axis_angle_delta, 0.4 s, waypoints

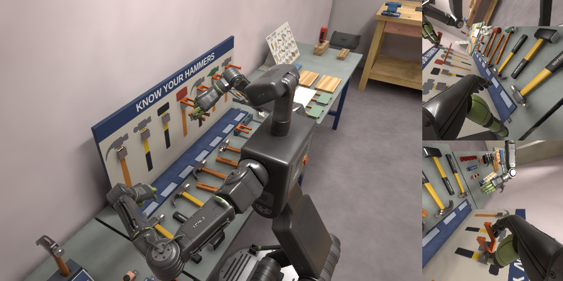R 435 -100 397, 64 0 -77, 0 100 -1, 40, tips 14 19 124, 23 74 125, 6 74 125, -10 43 56, -22 42 50. L 427 312 203, 34 -6 -94, 17 98 0, 96, tips 15 12 123, 21 -106 124, 4 -106 125, -13 -107 122, -28 -104 102. Base. Camera -255 864 1186, 42 -66 -62, -85 -53 -2

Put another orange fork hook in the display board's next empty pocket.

right position: 0.0 -0.3 0.0; rotation: 0.58 0.81 -0.01 0.6; gripper: 2.6; thumb: 0.3 2.9 -0.8; index: -0.2 -1.5 -0.3; middle: 0.0 -1.5 -0.4; ring: 0.0 -0.1 0.0; little: 0.0 0.0 0.0
left position: 0.0 -0.3 0.1; rotation: 0.58 -0.80 0.12 0.4
base: 0.2 1.2 0.0
